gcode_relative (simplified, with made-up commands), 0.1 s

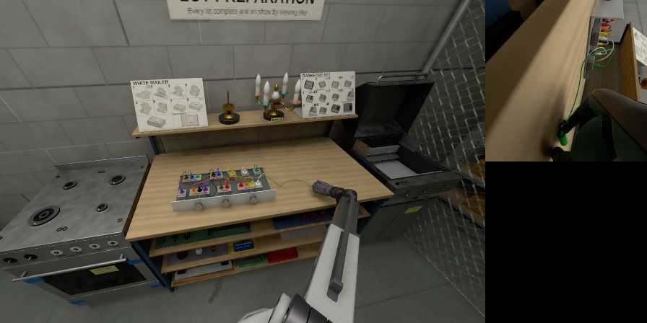R 680 -495 12, 74 -38 -56, 48 88 4, 7, tips 14 29 122, 15 66 123, 7 36 86, -8 31 78, -18 32 70. Base. Camera 37 149 826, 77 -18 -61, -23 -97 0

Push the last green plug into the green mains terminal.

G91 G1 X0.2 Y1.0 Z0.0 A0.0 B0.0 C0.0 S2.5
M100 (thumb) 0.0 2.0 0.0
M100 (index) 0.0 -1.9 0.0
